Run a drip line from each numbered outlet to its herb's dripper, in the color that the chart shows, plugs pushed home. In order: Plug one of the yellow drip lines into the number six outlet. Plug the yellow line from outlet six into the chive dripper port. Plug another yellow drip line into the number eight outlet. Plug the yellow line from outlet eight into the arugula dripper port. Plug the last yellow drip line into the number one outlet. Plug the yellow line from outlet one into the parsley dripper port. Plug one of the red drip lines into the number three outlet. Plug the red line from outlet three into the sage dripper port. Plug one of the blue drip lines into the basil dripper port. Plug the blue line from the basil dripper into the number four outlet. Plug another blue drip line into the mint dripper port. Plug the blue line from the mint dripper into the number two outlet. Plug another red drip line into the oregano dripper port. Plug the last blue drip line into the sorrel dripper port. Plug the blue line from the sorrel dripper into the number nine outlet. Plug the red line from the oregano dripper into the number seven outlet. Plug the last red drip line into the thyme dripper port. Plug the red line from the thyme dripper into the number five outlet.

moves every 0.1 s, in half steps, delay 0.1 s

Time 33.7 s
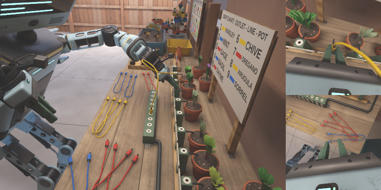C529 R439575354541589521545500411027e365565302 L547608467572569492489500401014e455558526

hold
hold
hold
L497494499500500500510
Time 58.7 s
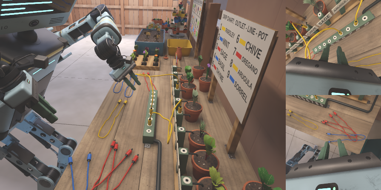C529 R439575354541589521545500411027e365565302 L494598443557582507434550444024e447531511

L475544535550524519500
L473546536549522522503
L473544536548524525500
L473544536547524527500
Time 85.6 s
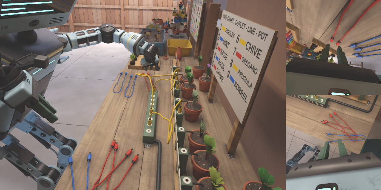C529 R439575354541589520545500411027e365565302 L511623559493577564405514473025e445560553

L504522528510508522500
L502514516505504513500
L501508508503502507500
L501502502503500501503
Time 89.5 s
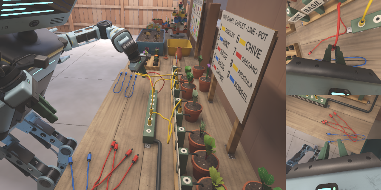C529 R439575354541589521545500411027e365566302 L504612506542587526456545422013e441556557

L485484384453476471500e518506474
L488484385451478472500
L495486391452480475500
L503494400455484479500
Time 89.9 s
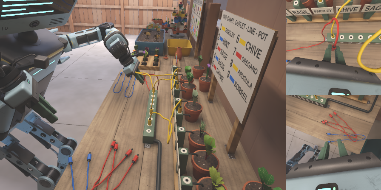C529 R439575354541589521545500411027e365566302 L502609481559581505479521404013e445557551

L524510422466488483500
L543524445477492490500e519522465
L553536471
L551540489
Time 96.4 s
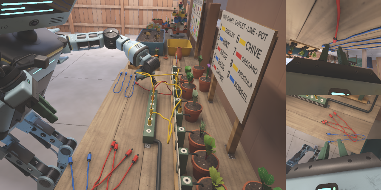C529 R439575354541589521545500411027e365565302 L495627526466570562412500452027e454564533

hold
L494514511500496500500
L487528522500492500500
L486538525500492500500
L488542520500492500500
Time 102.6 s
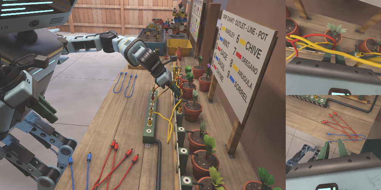C529 R439575354541589521545500411027e365565302 L544603440569572493489500401013e456561502

L503522501499500498500
L503522501
L504528500
L504532500
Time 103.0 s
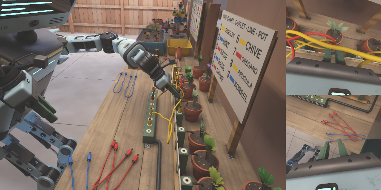C529 R439575354541589521545500411027e365566302 L544607441571570492489500401013e456562503

L504536500
L506536500
L504530500
L504528500
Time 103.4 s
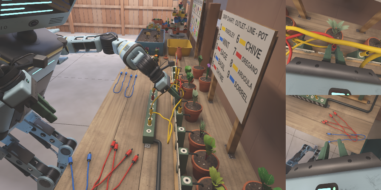C529 R439575354541589521545500411027e365565302 L544608441572569492489500401013e457563504

L504522500
L503512501
L501504502
L501496502
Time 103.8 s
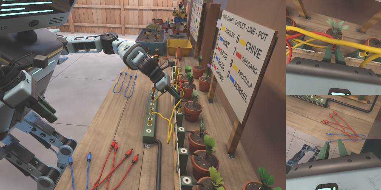C529 R439575354541589521545500411027e365566302 L544608441572569492489500401013e457563504

hold
L500496500
hold
hold
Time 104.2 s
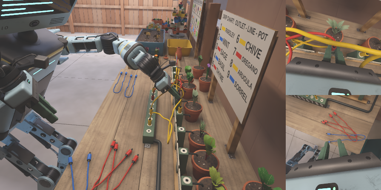C529 R439575354541589521545500411027e365566302 L544608441570571492489500401013e457563503

L498496501499500498511
hold
hold
L500500500
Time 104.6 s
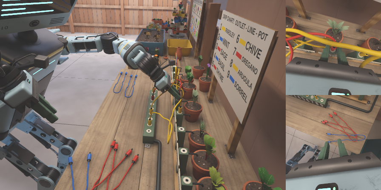C529 R439575354541589521545500411027e365566302 L544608441571570492489500401024e457562504

L498498501
L489492500
L475480503
L461466504e498466529
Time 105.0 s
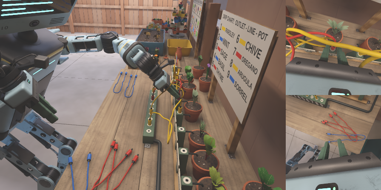C529 R439575354541589521545500411027e365566302 L542606441571570492489500401024e457562505

L445456508e495454536
L426448509
L410444511
L402440512
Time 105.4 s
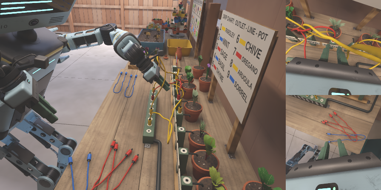C529 R439575354541589521545500411027e365565302 L529596442571570492489500401024e455553514

L404446517505502502500e481450539
L415458528510504505500e479450534
L429476544520506507500
L446496561530510510500
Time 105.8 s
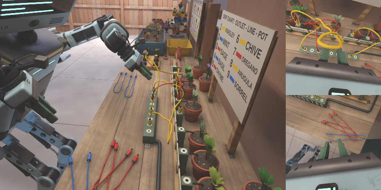C529 R439575354541589521545500411027e365565302 L509585447570571494487505401024e451543523

L464516580537516514500
L480530593544520515500
L487540601550522517500e483494545
L487542601549522522500e483496541
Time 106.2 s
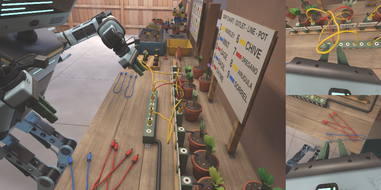C529 R439575354541589521545500411027e365565302 L501589465563577507472531409024e448540534

L487538601547522523500e484502542
L488540603546524525500e483502541
L487540601545524528500
L487538601543524529500
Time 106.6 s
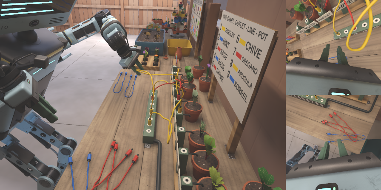C529 R439575354541589521545500411027e365565302 L498598488551582525449553432024e444539543

L487538601541524529500
L487540601538524533500
L487540601536522533500e484510532
L487538599537524535500e486518531
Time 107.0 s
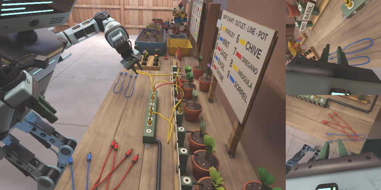C529 R439575354541589521545500411027e365565302 L495607510538583542426554460024e440543552

L487536599536524538503e488530535
L487540601532522539500
L488540599531522542500
L488542597529524542500
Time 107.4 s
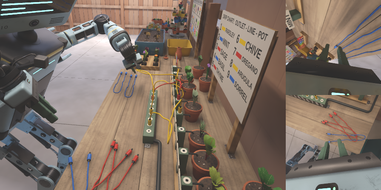C529 R439575354541589521545500411027e365565302 L492615533523579557407536487027e437548560

L490542585526522541500
L491542572522518536500
L493534554517514528500e501528508
L494526534512508519500e502526506
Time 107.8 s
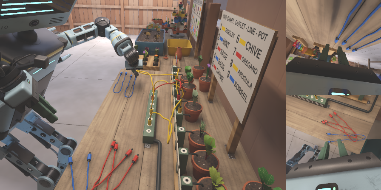C529 R439575354541589521545500411027e365565302 L490624550510573568400507506027e436552563

L496516519506504510500
hold
hold
hold
L499508509
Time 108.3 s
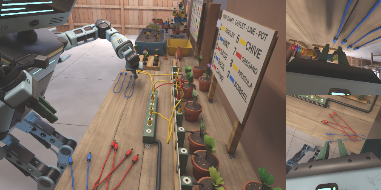C529 R439575354541589521545500411027e365565302 L489627554507570571400500510027e436556564

L498516518
L497528525
L495534527500502500500
L498534522e491528516
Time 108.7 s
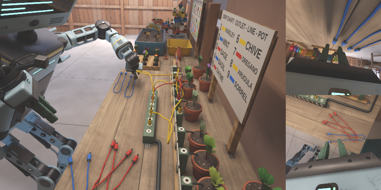C529 R439575354541589521545500411027e365565302 L489631557507570571400500509027e435558565

L497528510e495528510
L499520503
L502512499
hold
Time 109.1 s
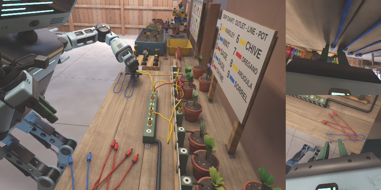C529 R439575354541589521545500411027e365566302 L488637560507570571401500510027e434563567

L500504500
L500504500498500501472
hold
hold
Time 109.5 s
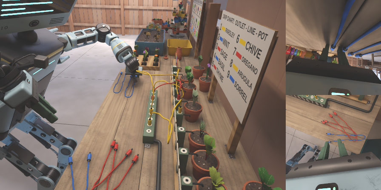C529 R439575354541589521545500411027e365566302 L488637560507570571401499510020e434563567

hold
hold
hold
L503494501
L504484499499500496500
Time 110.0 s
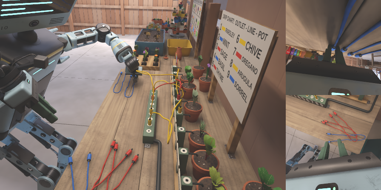C529 R439575354541589521545500411027e365566302 L488637560507570571401500510013e434563567

L507466495495496491500
L511452489491492482500
L518448480485486472500
L524450474477480462500
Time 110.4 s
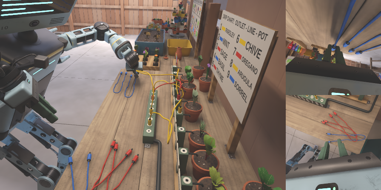C529 R439575354541589521545500411027e365566302 L490629559511573567401510506013e432560569

L531452469473476457500
L532454466470476456500e486486509
L533454464466476457500
L533456464465474460500
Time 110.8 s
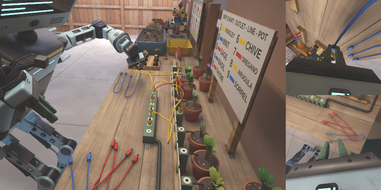C529 R439575354541589521545500411027e365565302 L497618551526580554410541483013e428558572

L534458466464474462500
L534458466462474463500
L533456464461474466500
L533456464460474468500
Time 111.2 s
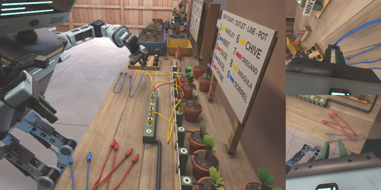C529 R439575354541589521545500411027e365565302 L504609544540583538432555452013e426557574

L533456464456474470500e496494501
L534458466455474472500e496494501
L534456466454474475500e498498501
L533456464452474475500e500500500
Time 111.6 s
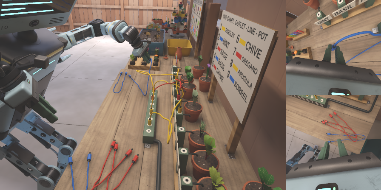C529 R439575354541589521545500411027e365565302 L512599536553582520457547423013e425556575

L535456463451476478500
L535458463450476481500
L540466465453478484500
L548476469459482488500
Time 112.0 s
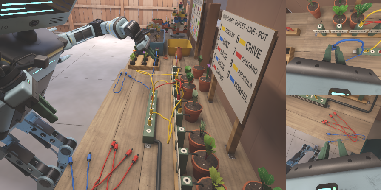C529 R439575354541589521545500411027e365565302 L520589528564577502480519404013e425556574

L565496473469488491500
L582520479481492495500e544506459
L592538484492496497500e553510448
L591548487e554514441
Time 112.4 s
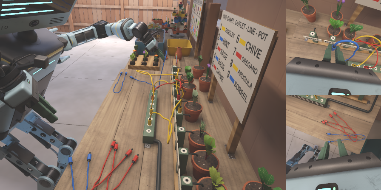C529 R439575354541589520545500411027e365565302 L536591523568573492489500401013e432558568

L576550490
L556544496
L535530497
L518518497
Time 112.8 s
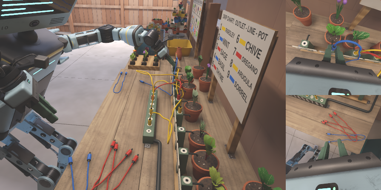C529 R439575354541589521545500411027e365566302 L551600521568573492489500401013e443562557

L506510500
hold
hold
L500500500
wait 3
L501506502499500498500
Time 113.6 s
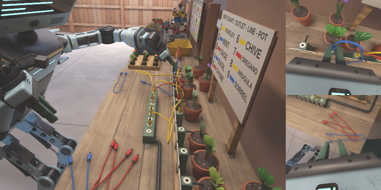C529 R439575354541589521545500411027e365566302 L552602521569572493489500401013e444563555

L499512503499500496500
L499516503498500494500
L499520503
L499524503499500498500
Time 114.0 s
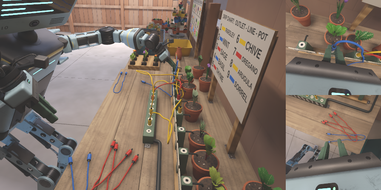C529 R439575354541589521545500411027e365566302 L552604521570570492489500401013e443565556

L500524500
L502528499
L504532500
L504536500
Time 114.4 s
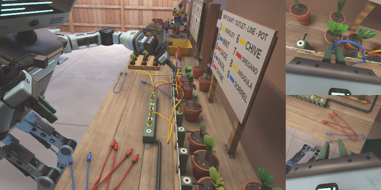C529 R439575354541589521545500411027e365566302 L552607521572569492489500401013e443567557

L504536500501500504500
L504530500
hold
L503522501
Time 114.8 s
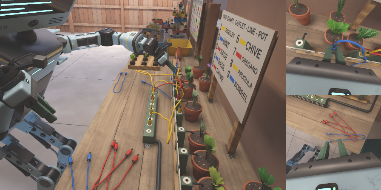C529 R438575354541589521545500411027e365566302 L552609521573568492489500401013e443568557

L503514501
L500504500e504488494
L500498500e499490498
L500496500e501494497
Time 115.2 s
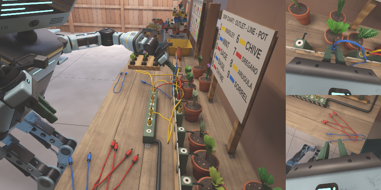C529 R439575354541589521545500411027e365565302 L552608521572569492489500401013e443566557

hold
hold
L498496501
hold
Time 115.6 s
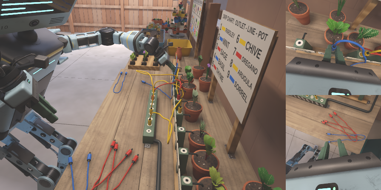C529 R439575354541589521545500411027e365565302 L552608521571570492489500401013e443566556

L498496501500500500511
hold
hold
hold
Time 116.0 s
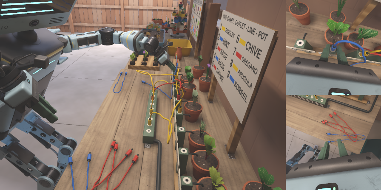C529 R439575354541589521545500411027e365565302 L552608521571570492489500401024e443566557

L500500500
L494494500
L484484502
L468472506
L453458507
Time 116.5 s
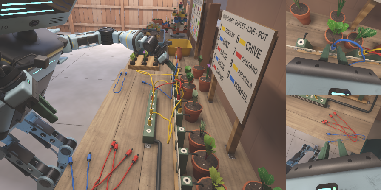C529 R439575354541589521545500411027e365565302 L550606521571570492489500401024e442565558

L436444507
L424436508
L419442512504500505500
L423456512511502511500e461474532
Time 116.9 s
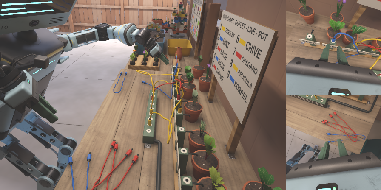C529 R439575354541589521545500411027e365565302 L537595523571570492489500401024e433561568

L438480511518504519500e481472512
L452506510523506527500
L468530510531508535500
L478544510535510540500
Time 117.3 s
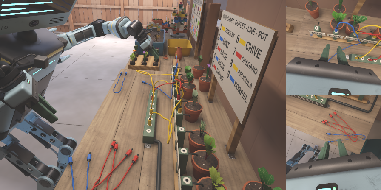C529 R439575354541589521545500411027e365566302 L523590525562579499485510402024e428556572

L481552512534512545500
L481552512533512547500
L481550512531512548500
L480550510529512549500e545498438
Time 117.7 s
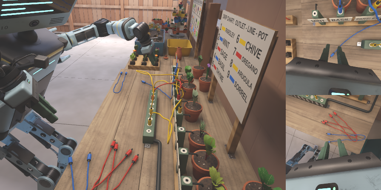C529 R439575354541589521545500411027e365565302 L518600528534593517470527409024e437554562

L480550510526512550500e540504437
L482548509523514549503e543512432
L481550512521514550500
L481548512518512553500
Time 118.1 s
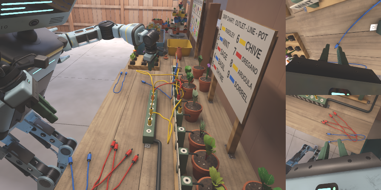C529 R439575354541589521545500411027e365565302 L514611530500594534450529418027e446555548

L480548510516510554500
L482546509513510551500
L486538508510510543500
L488528507507508534500
